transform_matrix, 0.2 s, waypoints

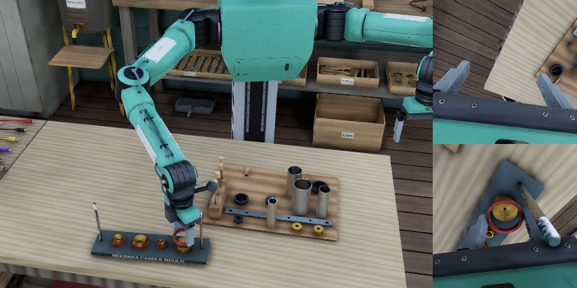R 757 -322 850, 0 0 -100, 86 50 0, 57. L 622 356 1048, 0 0 -100, 0 -100 0, 110. Camera 1808 -307 1923, -81 6 -59, 8 100 -1
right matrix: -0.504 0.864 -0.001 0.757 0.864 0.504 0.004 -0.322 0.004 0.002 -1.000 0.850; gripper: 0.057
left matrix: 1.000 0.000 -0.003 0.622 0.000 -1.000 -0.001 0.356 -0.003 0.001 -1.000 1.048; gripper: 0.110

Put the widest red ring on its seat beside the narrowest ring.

right matrix: -0.503 0.864 0.001 0.757 0.864 0.503 0.004 -0.322 0.003 0.002 -1.000 0.843; gripper: 0.048
